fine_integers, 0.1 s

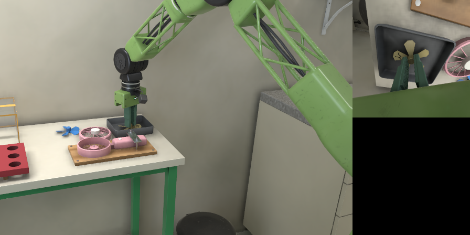R 958 -82 834, 0 0 -100, 0 100 0, 14. Camera 47 851 1369, 57 -75 -35, -78 -62 5
95835,-8158,83440,-2,31410,-14,1422

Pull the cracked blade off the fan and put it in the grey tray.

95827,-8158,83061,7,31417,-7,0
